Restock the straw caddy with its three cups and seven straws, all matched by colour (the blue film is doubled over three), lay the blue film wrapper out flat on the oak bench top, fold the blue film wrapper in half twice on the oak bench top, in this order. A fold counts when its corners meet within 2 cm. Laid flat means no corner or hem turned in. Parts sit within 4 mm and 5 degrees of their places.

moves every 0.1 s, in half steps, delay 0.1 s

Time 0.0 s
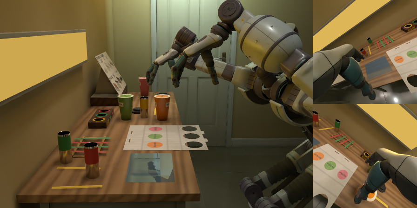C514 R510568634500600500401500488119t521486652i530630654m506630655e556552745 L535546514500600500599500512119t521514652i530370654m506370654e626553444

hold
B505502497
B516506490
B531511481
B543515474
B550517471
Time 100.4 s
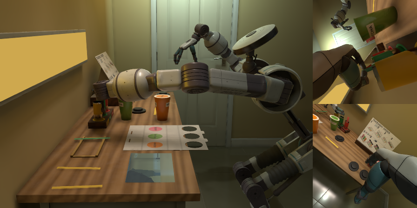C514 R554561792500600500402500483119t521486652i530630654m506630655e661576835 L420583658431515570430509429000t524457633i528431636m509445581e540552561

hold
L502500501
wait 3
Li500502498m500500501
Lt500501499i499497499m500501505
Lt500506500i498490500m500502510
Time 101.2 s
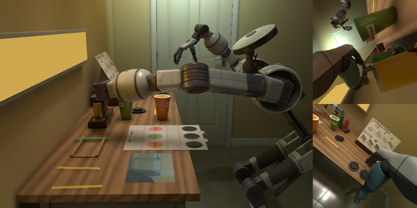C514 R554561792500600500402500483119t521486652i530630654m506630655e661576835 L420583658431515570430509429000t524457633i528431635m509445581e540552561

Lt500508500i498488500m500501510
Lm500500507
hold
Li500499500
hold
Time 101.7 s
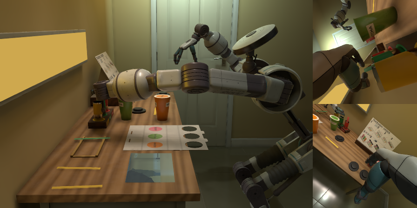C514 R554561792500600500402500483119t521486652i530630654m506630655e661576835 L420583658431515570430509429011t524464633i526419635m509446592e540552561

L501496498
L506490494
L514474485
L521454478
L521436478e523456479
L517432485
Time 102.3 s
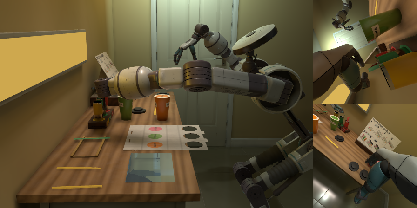C514 R554561792500600500402500482119t521486652i530630654m506630655e661576835 L424576654430515570430509429011t524464633i526419635m509446592e544546556

L509440494
L503462499
L497480501
L498492499
L500496500
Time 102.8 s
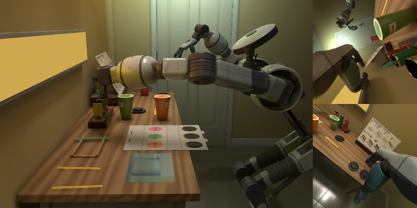C514 R554561792500600500402500483119t521486652i530630654m506630655e661576835 L425565653431516570430509429011t524464633i526419635m509446592e546541556

hold
hold
hold
hold
B500496500
B500489500
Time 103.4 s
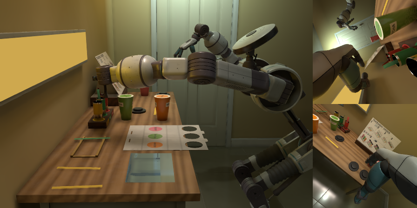C514 R554561792500600500402500483119t521486652i530630654m506630655e661576835 L425564653431515570430509429011t524464633i526419635m509446592e546541556

B500482500
B500476500
B500471500
B500468501
B499467501
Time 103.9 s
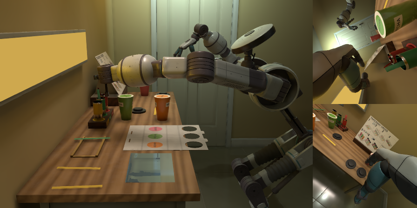C514 R554561804500600500402500483119t521486652i530630654m506630655e661576849 L425564665431515570430509429011t524464633i526419635m509446592e546541569

B499468500
B500472500
B500477500
B500483501
B500490500
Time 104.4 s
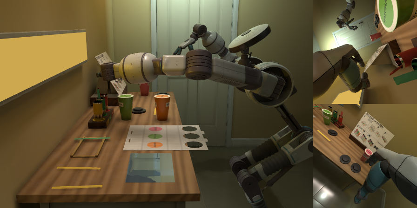C514 R554561820500600500402500482119t521486652i530630654m506630655e661576863 L425564680430516570430509429011t524464633i526419635m509446592e546541583

hold
hold
hold
hold
hold
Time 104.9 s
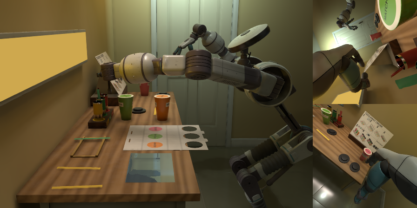C514 R554561820500600500402500482119t521486652i530630654m506630655e661576863 L425564681430515570430509429011t524464633i526419635m509446592e546541584

hold
hold
hold
L500484500
L500460500
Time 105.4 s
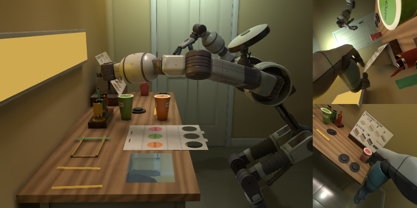C514 R554561821500600500402500482119t521486652i530630654m506630655e661576864 L425564681430516570430509429011t524464633i526419635m509446592e546541584

L502426501e505480503
L501404498501496498500e510474499
L505414484503482492500e531464472
L511440471506466487500e550470439
L516480460508456484500
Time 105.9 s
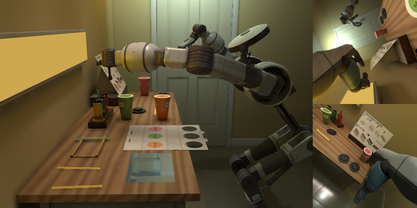C514 R554561821500600500402500482119t521486652i530630654m506630655e661576864 L426545679425518564437513423011t524464633i526419635m509446592e552533579

L516512456510452480500
L515530457510450480500
L514534459510448480500
L514532459510448480500
L514530459510450480500
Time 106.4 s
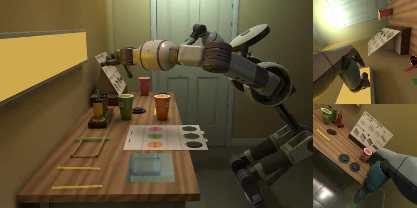C514 R554561821500600500402500482119t521486652i530630654m506630655e661576864 L429549667408529527481528406011t524464633i526419635m509446592e566531563

L512530458508450479500
L510530457508450479500e517492487
L509530459508448479500e505512489
L509532459508448479500e493526493
L508532460508448479500e485524502
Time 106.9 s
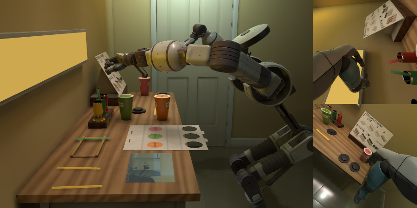C514 R554561821500600500402500482119t521486652i530630654m506630655e661576864 L431557654412546487531535411011t524464633i526419635m509446592e569532559

L508530460508448479500
L507530459508448479500
L507528459508450479500
L506530457510448480500e478480536
L504530455509448482500e476480539
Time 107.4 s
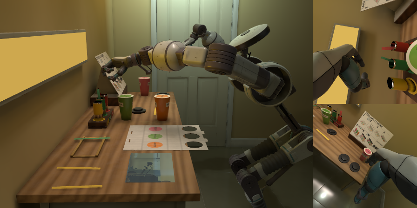C514 R554561821500600500402500482119t521486652i530630654m506630655e661576864 L434565641436563456573531439011t524464633i526419635m509446592e564531564

L504530453512448484500e476488535
L504532453515448488500e474494533
L504532448515446491500e475498532
L505534447518448495500e478506524
L506536445519448500500e482514514
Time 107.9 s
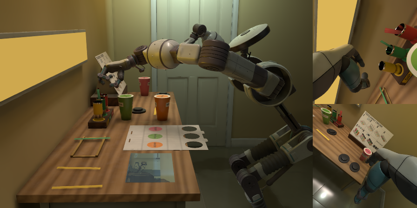C514 R554561821500600500402500482119t521486652i530630654m506630655e661576864 L437574627469576443595526484011t524464633i526419635m509446592e559531571

L506536445519448503500e484516511
L506534445520448506500e486520508
L507534443521450508500e488520504
L508536442521450508500e491522499
L508534442521450508500e491522499
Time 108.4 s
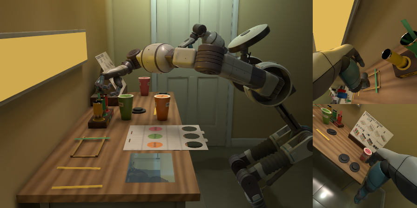C514 R554561821500600500402500482119t521486652i530630654m506630655e661576864 L440583612491587451590528534011t524464633i526419635m509446592e556536572

L508536442521450508500e490522501
L510534443521450508500
L510534443522450507500
L511534441521450508500
L511534441521450508500
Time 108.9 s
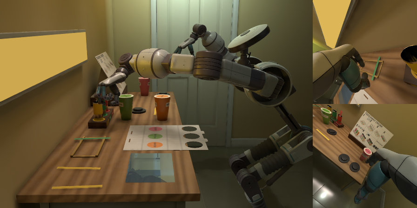C514 R554561821500600500402500482119t521486652i530630654m506630655e661576864 L443593597504595470561522576011t524464633i526419635m509446592e554543570

L511536441521452508500e495526492
L511534441521452508500e498522492
L513534442521452508500e499524490
L511542448518452509500e500534488
L509546459515454510500e498532492
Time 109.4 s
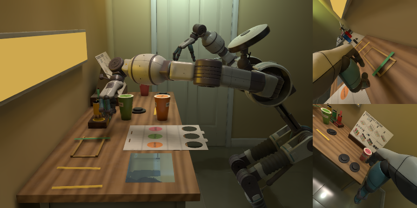C514 R554561821500600500402500482119t521486652i530630654m506630655e661576864 L446603582505600492519507598011t524464633i526419635m509446592e554551567

L507542474511466509500e500524493
L505532489506478506500
L501518498502490504500
hold
hold
